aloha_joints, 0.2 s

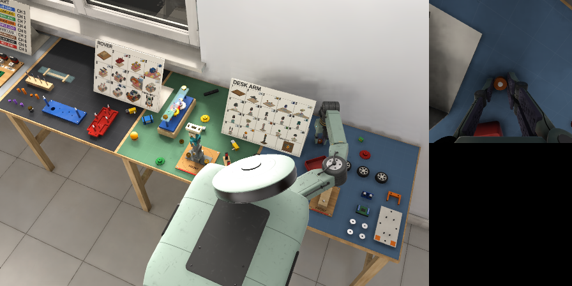R joints 47 99 -102 70 -77 82 -9, 842 -136 19, 0 1 -100, 50 -87 -1, 27. Torso joints 588. Base. Camera -420 -172 1669, 51 26 -82, 41 -91 -3
[0.814, 1.731, -1.780, 1.218, -1.341, 1.430, -0.151, 0.22, 0.588, 0.000, 0.000, 0.000]

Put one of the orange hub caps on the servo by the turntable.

[0.814, 1.730, -1.780, 1.218, -1.341, 1.430, -0.151, 0.11, 0.588, 0.000, 0.000, 0.000]
